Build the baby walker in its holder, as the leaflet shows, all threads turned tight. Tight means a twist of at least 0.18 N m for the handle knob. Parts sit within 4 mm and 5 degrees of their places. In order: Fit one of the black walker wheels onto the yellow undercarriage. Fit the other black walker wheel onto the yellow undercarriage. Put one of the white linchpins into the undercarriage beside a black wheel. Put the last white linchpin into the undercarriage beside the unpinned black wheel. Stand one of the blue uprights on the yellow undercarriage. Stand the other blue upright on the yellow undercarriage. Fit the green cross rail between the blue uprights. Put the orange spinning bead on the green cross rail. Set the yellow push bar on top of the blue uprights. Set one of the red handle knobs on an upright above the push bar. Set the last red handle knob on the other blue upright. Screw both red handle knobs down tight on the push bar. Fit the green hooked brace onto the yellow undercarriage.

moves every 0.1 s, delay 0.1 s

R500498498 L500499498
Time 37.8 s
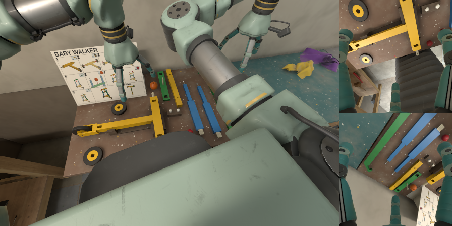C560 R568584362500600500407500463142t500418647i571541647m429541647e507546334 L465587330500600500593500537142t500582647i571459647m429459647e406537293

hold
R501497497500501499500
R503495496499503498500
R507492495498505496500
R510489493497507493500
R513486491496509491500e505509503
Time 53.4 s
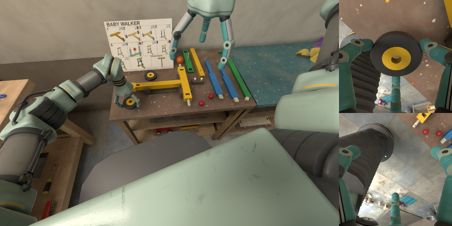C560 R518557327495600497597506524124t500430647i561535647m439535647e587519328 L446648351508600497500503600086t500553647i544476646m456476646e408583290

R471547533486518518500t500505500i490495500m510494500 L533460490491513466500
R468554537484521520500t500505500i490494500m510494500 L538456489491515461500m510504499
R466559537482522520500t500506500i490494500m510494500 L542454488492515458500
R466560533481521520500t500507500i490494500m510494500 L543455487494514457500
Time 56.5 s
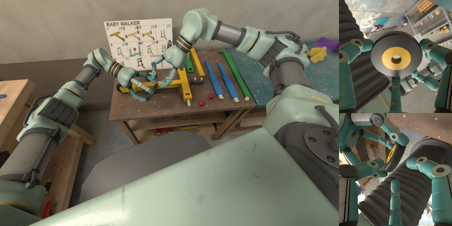C560 R489604346446579471583545466044t500470646i526515646m474515646e585566335 L477616341583545467539497592086t500553647i544476646m456476646e414586291

R488515492
R491511494
R494506496
hold
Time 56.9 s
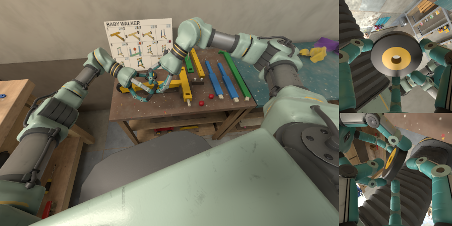C560 R485610344446579471583545466044t500470646i526515646m474515646e583569335 L477616341583545467539497592086t500553647i544476646m456476646e414586291

hold
hold
Rt500503500i497498500m503498500
Rt500511500i490494500m510494500
Rt500511500
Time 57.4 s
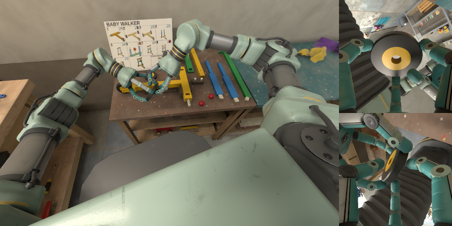C560 R485611343445579471583545466041t500471646i525514646m475514646e583570335 L477616341583545467539497592086t500553647i544476646m456476646e414586291

Rt500511500i489494500m510494500
Rt500501500i497498499m503498499 Lm511503499
Rt500503498i495497497m505497497
Rt500506496i493495494m508494494
Rt500507496
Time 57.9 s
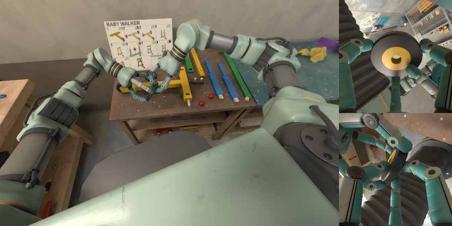C560 R485611343446579471583545466022t500480646i516510646m484510646e583570335 L477616341583545467538497592085t500553647i544476646m457476646e414586291

Rt500508497i494494497m506494497
Rt500508497i497494499m504494498 Lm510504499
hold
Rt500509496m503494498
Ri498494498
hold
Ri498493498m502493498
Lt500498500i495502500m505502500
Lt500500501i500500501m500500501
Lt500502500i501499500m499499500
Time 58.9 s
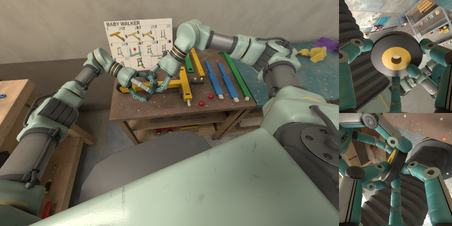C560 R485611343446579471583545466017t500481646i512508645m487509645e583570335 L477616342583545467538497592086t500553647i544476647m456476646e414586291

Lt500503500i502499500m498499500
Ri499493498m501493498 Lt500504500i503498500m497498500
Lt500507500i508495500m492495500
Lt500504500i507495500m493495500
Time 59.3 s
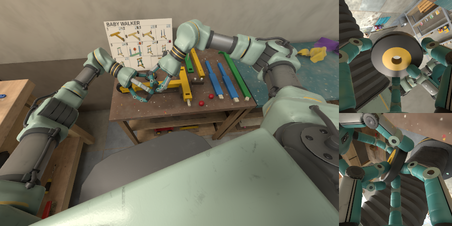C560 R485611343446579471583545466017t500481646i512508645m487508645e583570335 L477616341583545467539497592093t500557647i547475647m453474647e414586291

hold
Ri500493499m500493499 Lm499498500
Li500499500
hold
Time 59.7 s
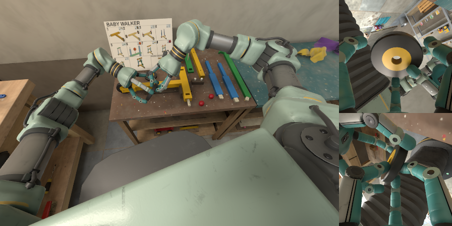C560 R485611343446579471583545466017t500480646i513508645m487508645e583570335 L477616341583545467539497592104t500560647i553470647m448470647e414586291

hold
R500499498 L498498498
R501499498 L496496499
R503501497 L492494501
R505504497500501498500 L487491503
R509509496499504494500 L483487504
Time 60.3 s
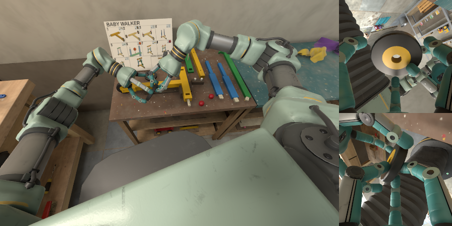C560 R485611343446579471583545466017t500480646i513507645m487508645e583570335 L476616342583545467538497592105t500560647i552470647m448470647e414586291

R513515495497508489500 L480482506
R517521493496513483500 L479477505
R521526491494518477500 L482474504
R526529488494523472500 L486474502
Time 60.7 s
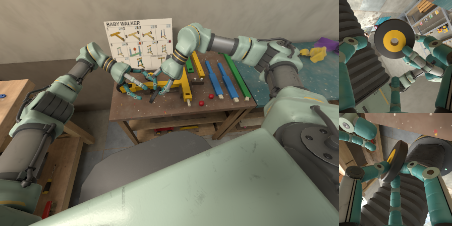C560 R489615342451583473584536459017t500480646i513507645m487508645e584570335 L471611344583545467538497592105t500560647i552470647m448470647e413580293

R530530485494527469500 L492477500
R535530482496531468500 L496483499
R540530481499533469500 L499489498
R546529483502535472500
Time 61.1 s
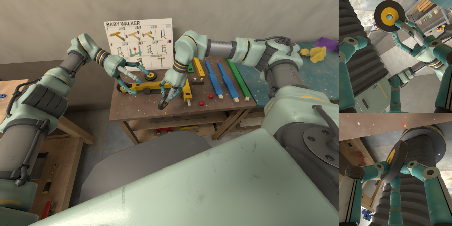C560 R499626339473594477576506435017t500480646i513507645m487508645e583568335 L467604346583545467538497592105t500560647i552470647m448470647e412575294

R552527488505537476500
R553523495508536481500
R550520503510534486500
R542517510510529490500
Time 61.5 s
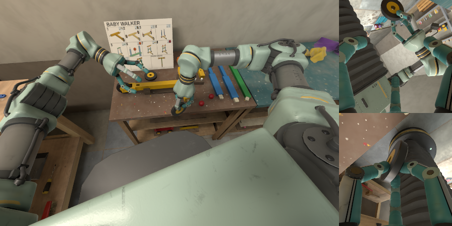C560 R515635335493599487544492411017t500480646i513507645m487508645e588569333 L467603346583545467539497592105t500560647i552470647m448470647e412575294

R532515515509524494500
R521514515507517497500 L499499497
R511514512505510499500
R505512507
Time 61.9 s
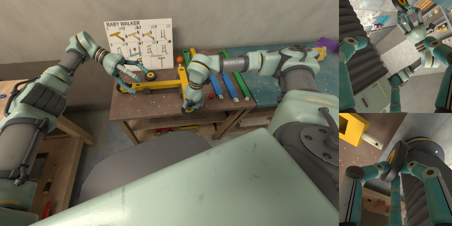C560 R527641339500600498516498401017t500480646i513507645m487508645e595570329 L467603346583545467539497592105t500560647i552470647m448470647e412575294

R501509503
R500505501
hold
hold
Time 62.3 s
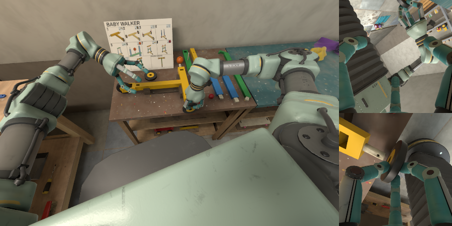C560 R528645342500600501512501401017t500480646i513507645m487508645e596572328 L467603346583545467539497592105t500560647i552470647m448470647e412575294

R499499499
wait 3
R499498500500501500500
R499498501
R499499504
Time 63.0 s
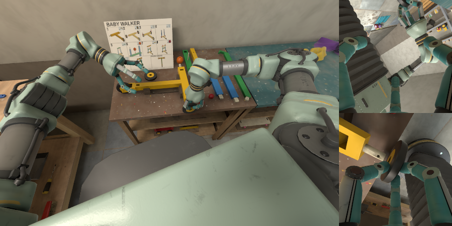C560 R528645342500600501512501401017t500480646i513507645m487508645e596572328 L467603346583545467539497592105t500560647i552470647m448470647e412575294

R498499507499501500500
R498499510
R498498512
R498498515
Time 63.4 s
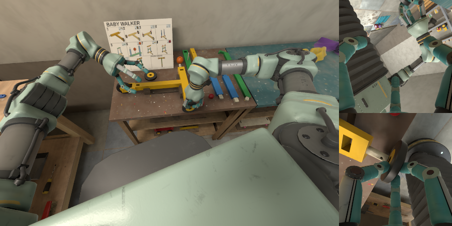C560 R528646344500600500511500401017t500480646i513507645m487508645e595572329 L467603346583545467539497592105t500560647i552470647m448470647e412575294

R497498518
R497498520
R497498520
R498498516
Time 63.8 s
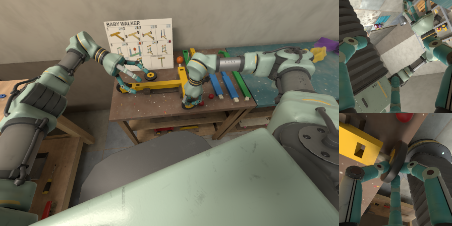C560 R527646350500600499511499401017t500480646i513507645m487508645e593572330 L467603346583545467539497592105t500560647i552470647m448470647e412575294

R498498511
hold
hold
hold
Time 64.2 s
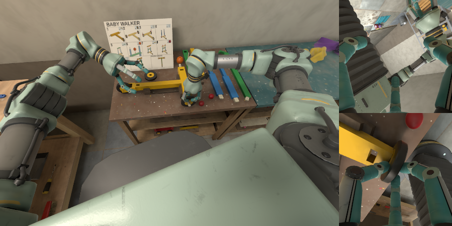C560 R527646354500600499510499401017t500480646i513507645m487508645e592572331 L467603346583545467539497592105t500560647i552470647m448470647e412575294

hold
Rt500505498i500497499m500497499
Rt500499500i499500500m501500500
Rt500499500i501501500m499501500
Rt500498500i503501500m497501500
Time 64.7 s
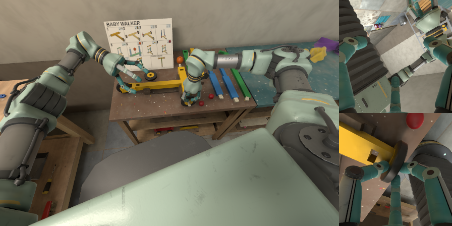C560 R527645354500600500510500401018t500479646i512508645m487508645e592572331 L467603346583545467539497592105t500560647i552470647m448470647e412575294

Rt500497500i504502500m496502500
Rt500494500i508504501m492504501
Ri508504501m493504501
Rt500498500m494503501
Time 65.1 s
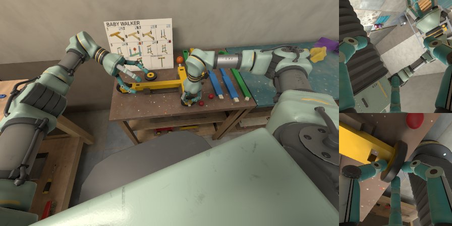C560 R527645354500600500511500401030t500474646i518511646m482511646e592572331 L467603346583545467539497592105t500560647i552470647m448470647e412575294

Ri504502501
hold
R500496499
R500492499
R500484499
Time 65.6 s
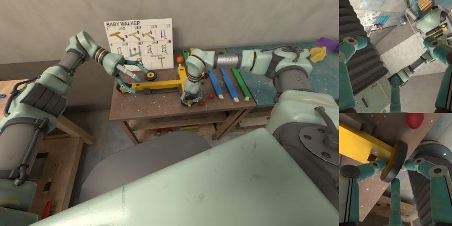C560 R527645354500600499510500401037t500473646i523513647m477513646e592572331 L467603346583545467539497592105t500560647i552470647m448470647e412575294

R499474499
R499465498
R499459499
R500460498
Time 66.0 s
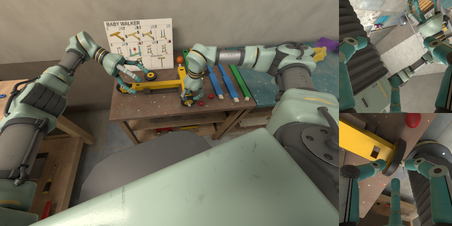C560 R527639355500600500511500401037t500473646i523513647m477513646e592568331 L467603346583545467539497592105t500560647i552470647m448470647e412575294

R500466499
R500476498
R499486499
hold
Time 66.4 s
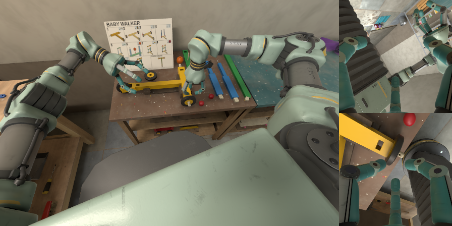C560 R527628355500600500511500401037t500473646i523513647m477513646e593563331 L467603346583545467539497592105t500560647i552470647m448470647e412575294

hold
hold
hold
B502498497
B508492486
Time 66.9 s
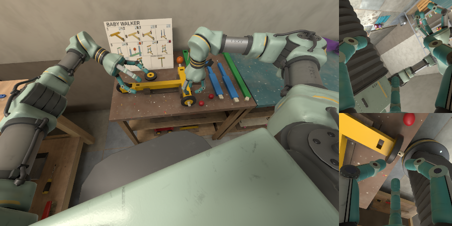C560 R527627355500600499510499401037t500473646i523513647m477513646e593562331 L467603346583545467539497592105t500560647i552470647m448470647e412575294

B518484471
B527474456
B535466443
B540459432
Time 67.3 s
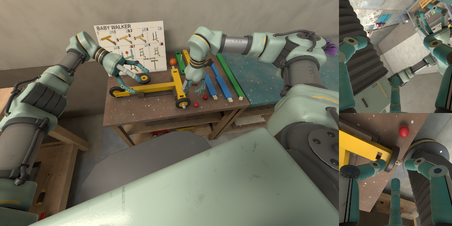C559 R527626356500600500511500401037t500473646i523513647m477513646e594562334 L467603347583545467538496592105t500560647i552470647m448470647e414575297

B545455424
L502497496500500500500 B546453421
B546453421
B543455425
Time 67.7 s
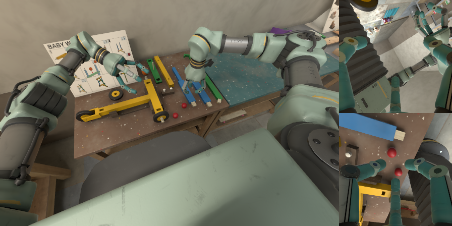C560 R527627354500600499510499401037t500473646i523513647m477513646e594562331 L467603346583545467539497592105t500560647i552470647m448470647e413575294

B540459432
B535465442
B528473454
B518482469
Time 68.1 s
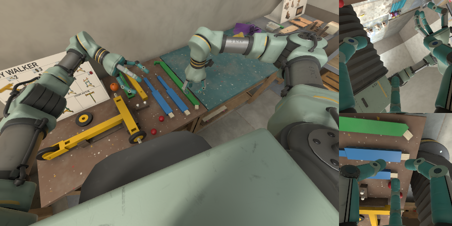C560 R527627354500600499510499401037t500473646i523513647m477513646e593562330 L467603345583545467539497592105t500560647i552470647m448470647e411575293

B508492485
hold
hold
L500499495
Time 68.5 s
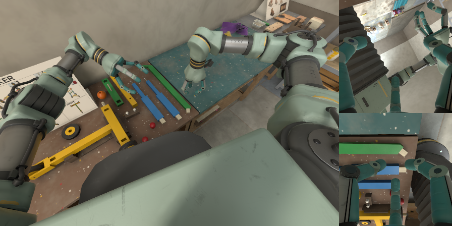C560 R526627353500600499511499401037t500473646i523513647m477513646e592562330 L466603345583545467539497592105t500560647i552470647m448470647e410575292

L503500499
R503501503500500500500
L502499500
R500498498
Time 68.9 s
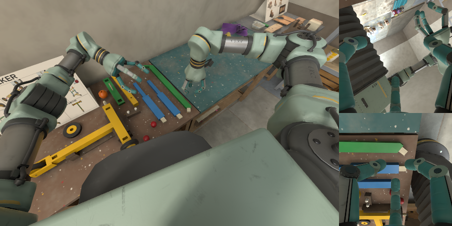C560 R527627355500600499510499401037t500473646i523513647m477513646e593562332 L467603346583545467538497592105t500560647i552470647m448470647e412575294

hold
hold
L499499497
hold
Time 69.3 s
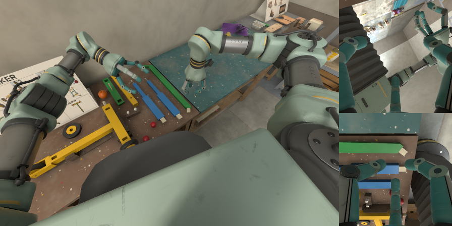C560 R527627355500600500511500401037t500473646i523513647m477513646e593562332 L467603346583545467538497592105t500560647i552470647m448470647e412575294

hold
L494500495501500502500i501500500m499500500
L486501492503501503500
L471504488505501507500
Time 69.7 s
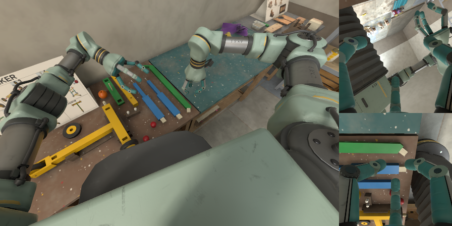C560 R527627355500600500511500401037t500473646i523513647m477513646e593562331 L467603346583545467538497592105t500560647i552470647m448470647e412575294

L459507484508502510500
L444511480510503514500
L434515476512504517500
L426518474513505519500
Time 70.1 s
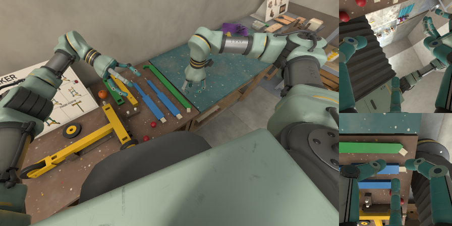C560 R527627355500600500511500401037t500473646i523513647m477513646e593562331 L455606342578555469540494591105t500560647i553470647m447470647e402574289

L424521472514505520500
L423523472514506520500
L424526472513506520500
L425528473513506521500e465496464
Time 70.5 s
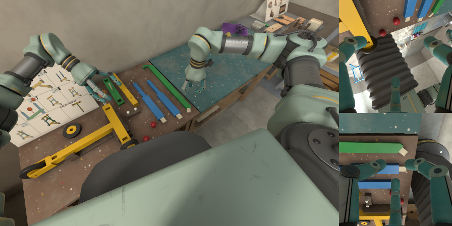C560 R527627355500600500511500401037t500473646i523513647m477513646e593562332 L431613334562574475547490588105t500560647i553470647m447470647e386571278

L426530474513507521500
L427533474512507521500
L427535475512507521500
L429538475511507522500
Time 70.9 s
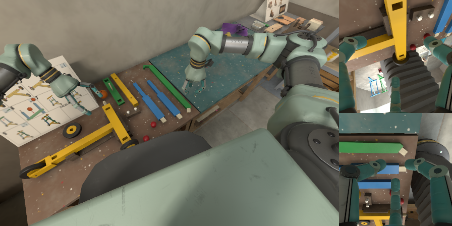C560 R527627355500600500511500401037t500473646i523513647m477513646e594562332 L407623327542589484555489583105t500560647i553470647m447470647e375569266

L431541476511507522500
L436543477510507521500
L442544479509507520500
L453541482507506517500
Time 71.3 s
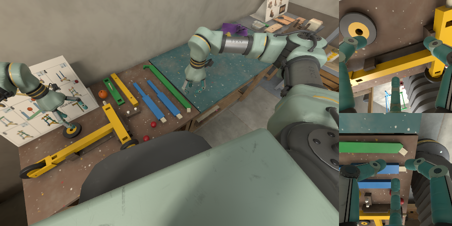C560 R527627355500600500511500401037t500473646i523513647m477513646e594562332 L384637320519598493564494577105t500560647i553470647m447470647e368571254

L463536486506505513500
L476527491504503509500
L486519494
hold
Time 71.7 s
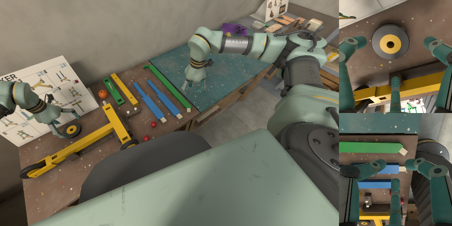C560 R527627355500600500511500401037t500473646i523513647m477513646e594562332 L370650315503600499569499573105t500560647i553470647m447470647e365575247

L498504498501500501500
hold
hold
L501498499
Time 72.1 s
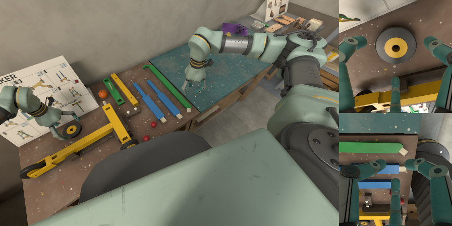C560 R527627355500600500511500401037t500473646i523513647m477513646e594562332 L368652315500600500569500572105t500560647i553470647m447470647e365577246

hold
L501500499
L501503500
L501508500
L501514500
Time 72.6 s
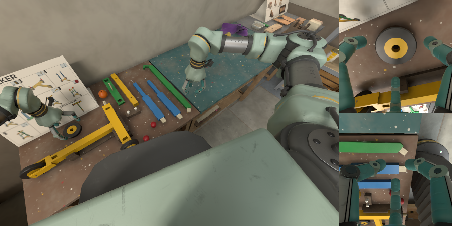C560 R527627355500600500511500401037t500473646i523513647m477513646e594562332 L368653315500600500569500572105t500560647i553470647m447470647e365577246

L501518500
L502520499
L501518499
L501514499
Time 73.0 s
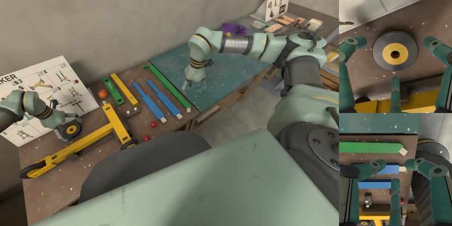C560 R527627355500600500511500401037t500473646i523513647m477513646e594562332 L368659315500600500569500572105t500560647i553470647m447470647e367580247

L500509499
hold
hold
L501499499
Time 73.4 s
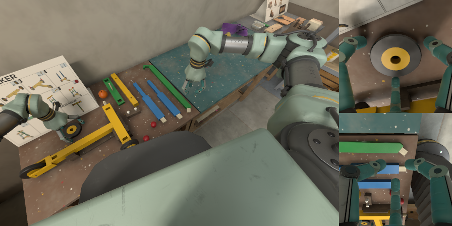C560 R527627355500600500511500401037t500473646i523513647m477513646e594562332 L368662315500600500569500572105t500560647i553470647m447470647e368582247

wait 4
L501498500
hold
hold
Lt500492500i493503500m507504500
Lt500488500i490505500m510505500
Li490505500m510505500
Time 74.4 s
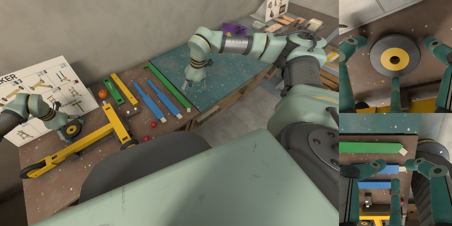C560 R527627355500600500511500401037t500473646i523513647m477513646e594562332 L368662315500600500569500572103t500559647i552470647m448470647e368582247

Lt500494499i490506500m510506500
Lt500507500i499501500m501501500
Lt500504499i495503499m505503499
Lt500498500i491505499m510505499
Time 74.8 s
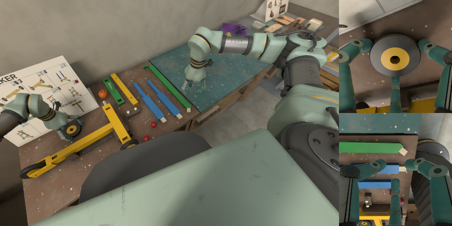C560 R527627355500600500511500401037t500473646i523513647m477513646e594562332 L368662315500600500569500572087t500552647i545475647m455475647e368582247

Lt500494500i488506499m512506499
Lt500491499i486507498m514507498
Lt500490499
L501496499
L501491499
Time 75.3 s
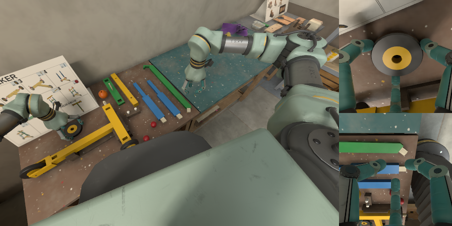C560 R527627355500600500511500401037t500473646i523513647m477513646e594562332 L368662315500600500569500572085t500553647i543476646m457476647e368582247

L501482499m513507498
L500473499e497492501
L500469499e496489500
L500472499
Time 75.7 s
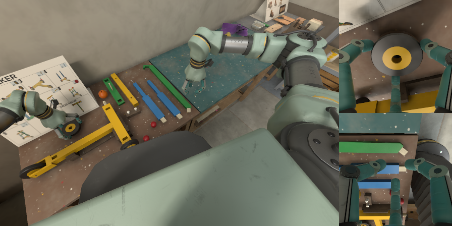C560 R527627355500600500511500401037t500473646i523513647m477513646e594562332 L368657315500600500569500572085t500553647i543476646m457476647e367580247

L501480499
hold
L501495499
hold
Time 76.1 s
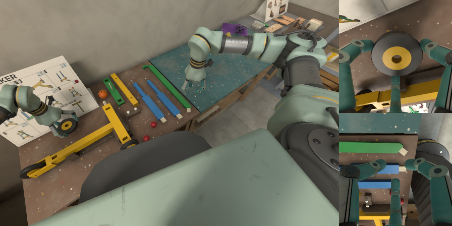C560 R527627355500600500511500401037t500473646i523513647m477513646e594562332 L368651315500600500569500572085t500553647i543476646m457476647e365577246

hold
R496495498500497501500t500496500i503502500m496502500 L506495501499499498500
R490491496500493503500 L513492503499499496500
R480485494500486506500t500497500 L526486507497498491500
R471480492500479509500 L537482510496497487500
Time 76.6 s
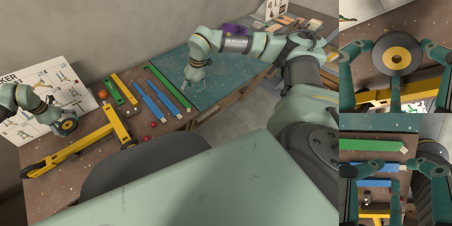C560 R525625354499600500515500401044t500470647i525515647m474515646e593562332 L370650316503600499568499573085t500553647i543476646m457476647e366577247

R459473489501471513500 L551477514495496481500
R450468487502465516500 L562474517493496477500
R442465485504461518500 L570473519492496474500
R438465484506459519500 L574473521492495473500
